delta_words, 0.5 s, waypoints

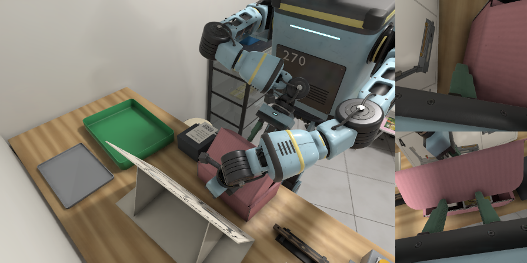R 203 541 547, -53 71 -46, -65 0 76, 50. L 64 644 443, -18 92 35, 75 -10 66, 0. Base. Camera 704, 0 67 74, 100 0 0

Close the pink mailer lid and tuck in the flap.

R left 7 down 6 near 4 tipaway 0 L right 1 down 2 away 1 tipleft 1 B500500500
